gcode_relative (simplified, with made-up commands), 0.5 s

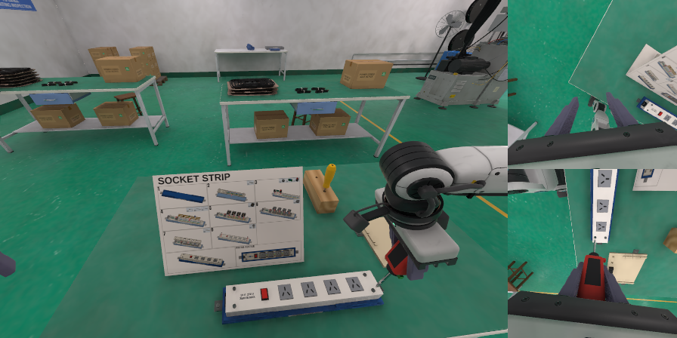R 262 -372 1004, -11 -40 -91, 96 -26 0, 42. L 350 340 1109, 0 0 -100, 51 -86 0, 67. Base. Camera 154 -21 1391, 77 -19 -61, -24 -97 0

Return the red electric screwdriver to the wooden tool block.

T1 G91 G1 X61.1 Y-8.3 Z32.3 A4.2 B0.5 C13.9 S31.8
